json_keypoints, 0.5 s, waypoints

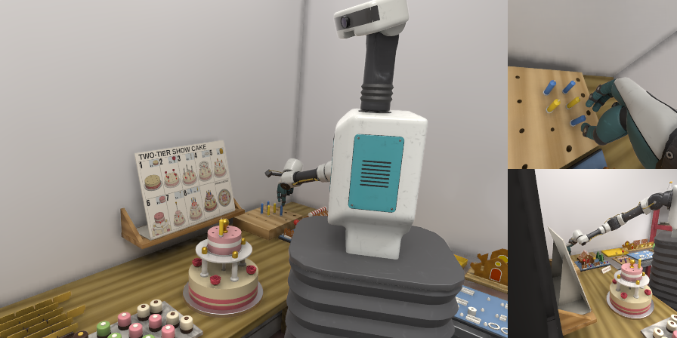R 298 -820 120, 2 -8 -100, 34 -94 8, 29, tips 15 25 124, 24 69 125, 6 69 125, -10 41 66, -21 39 59. Base. Camera 69 837 691, 21 -95 -25, -97 -23 4
{"arm": {"points": [295.1, -810.1, 239.2, 289.3, -796.9, 117.6, 305.9, -842.5, 121.6], "thumb": [14.9, 25.2, 124.0], "index": [23.9, 68.8, 125.3], "middle": [6.1, 69.0, 125.4], "ring": [-10.3, 40.5, 65.7], "little": [-21.5, 38.7, 59.2]}, "base": [0.0, 0.0, 0.000]}

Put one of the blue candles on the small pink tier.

{"arm": {"points": [298.2, -807.4, 213.2, 295.0, -801.3, 92.3, 306.4, -832.4, 95.0], "thumb": [15.0, 31.1, 124.0], "index": [23.9, 58.7, 125.3], "middle": [6.1, 58.9, 125.4], "ring": [-10.4, 40.5, 65.8], "little": [-20.7, 38.9, 58.9]}, "base": [-0.2, -0.3, 0.000]}
